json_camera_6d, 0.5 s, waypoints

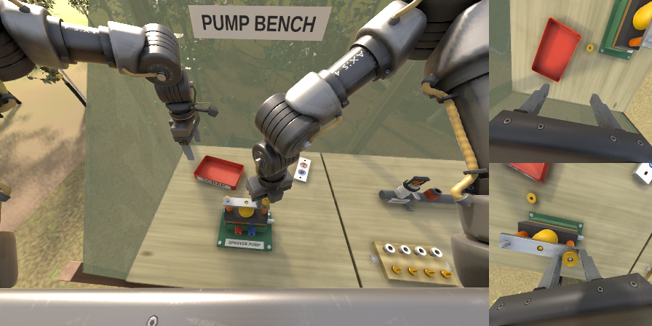R 64 116 494, 1 65 76, 94 -27 22, 37. L -172 -54 558, 0 64 77, -9 76 -64, 78. Base. Head 0 50. Camera 649, 0 -64 -77
{"right": {"position": [0.064, 0.116, 0.494], "rotation": [-0.351, -0.714, 0.606, 0.936, -0.271, 0.223], "gripper": 0.037}, "left": {"position": [-0.172, -0.054, 0.558], "rotation": [0.996, 0.064, -0.057, -0.085, 0.764, -0.639], "gripper": 0.078}, "base": [0.000, 0.000, 0.000], "head": [-0.001, 0.872]}

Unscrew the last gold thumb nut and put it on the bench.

{"right": {"position": [0.064, 0.115, 0.495], "rotation": [0.122, -0.757, 0.642, 0.992, 0.091, -0.082], "gripper": 0.039}, "left": {"position": [-0.172, -0.054, 0.558], "rotation": [0.996, 0.064, -0.057, -0.085, 0.764, -0.639], "gripper": 0.078}, "base": [0.000, 0.000, 0.000], "head": [-0.001, 0.871]}
